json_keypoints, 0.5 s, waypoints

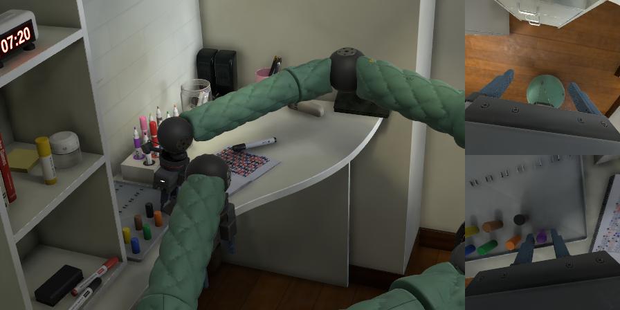R 900 -81 782, 20 1 -98, 7 -100 0, 34. L 613 188 865, 0 0 -100, 0 -100 0, 110. Base. Camera 9 1191 1768, 42 -77 -49, -89 -45 -7
{"right": {"points": [875.6, -83.2, 899.3, 898.1, -54.5, 781.9, 901.8, -108.5, 781.8]}, "left": {"points": [613.5, 187.9, 985.4, 613.3, 123.0, 865.4, 613.2, 253.0, 865.5]}, "base": [0.0, 0.0, 0.000]}

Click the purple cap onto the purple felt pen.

{"right": {"points": [875.4, -83.3, 899.5, 899.0, -71.5, 782.0, 900.4, -91.7, 782.0]}, "left": {"points": [613.6, 187.6, 985.4, 613.4, 122.9, 865.2, 613.3, 252.9, 865.5]}}
